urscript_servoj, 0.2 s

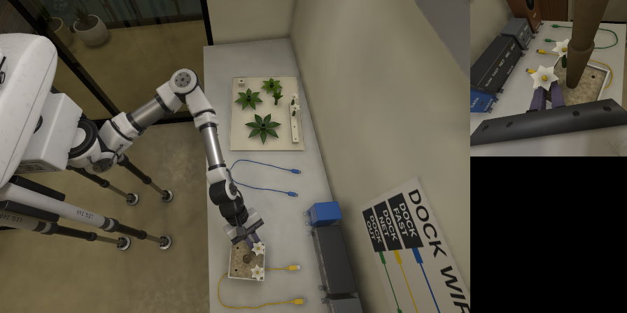R joints -38 101 98 118 115 33 -40, 735 -296 124, 41 -66 -63, -85 -53 -1, 11. Torso joints 592. Base. Camera 704 -344 906, -3 43 -90, 100 -4 -5
servoj([-0.6616, 1.7648, 1.7101, 2.0629, 1.9997, 0.5725, -0.6939])
rq_move(230)
set_torso([0.592])
set_base([0.000, 0.000, 0.0000])

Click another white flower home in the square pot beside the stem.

servoj([-0.6600, 1.7532, 1.7167, 2.0625, 2.0166, 0.5738, -0.6993])
rq_move(255)
set_base([0.000, 0.000, -0.0001])
